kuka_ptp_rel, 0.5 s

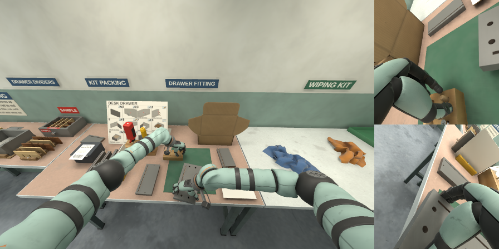R joints 62 36 -80 102 70 -47 21, 395 23 36, 0 0 -100, 26 96 0, 81, tips 12 -17 100, 18 94 102, 4 93 104. L joints 67 18 -50 36 101 -60 -31, 628 61 42, -1 0 -100, -49 87 1, 10, tips 13 -23 104, 13 -55 105, 5 -36 63. Torso joints 290. Base. Camera 126 3 631, 81 3 -59, 3 -100 0

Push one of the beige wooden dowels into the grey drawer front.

L: GRIP(0.0)
L: SET_thumb({thumb_x 0.2, thumb_y -6.2, thumb_z 0.0})
L: SET_index({index_x 1.4, index_y 10.5, index_z -0.1})
